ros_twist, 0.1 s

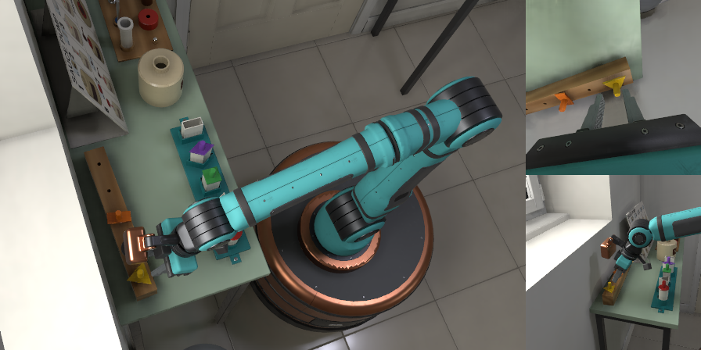R 622 -216 122, 40 -22 -89, 47 88 0, 33. Camera 823 25 1401, -37 -17 -91, -70 69 16

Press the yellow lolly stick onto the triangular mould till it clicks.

twist: {linear: {x: 0.039, y: -0.015, z: -0.008}, angular: {x: 0.04, y: 0.01, z: 0.06}}
gripper: {position: 0.033}
